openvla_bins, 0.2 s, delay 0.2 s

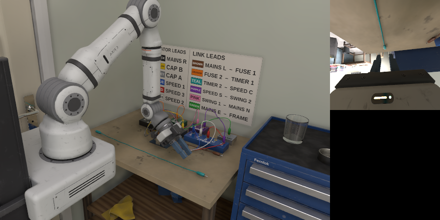R 82 170 1038, 61 77 -19, 60 -29 75, 23. Base. Camera 602, 3 -93 -36

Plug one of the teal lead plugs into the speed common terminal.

128 128 128 128 128 128 53 128 128 128
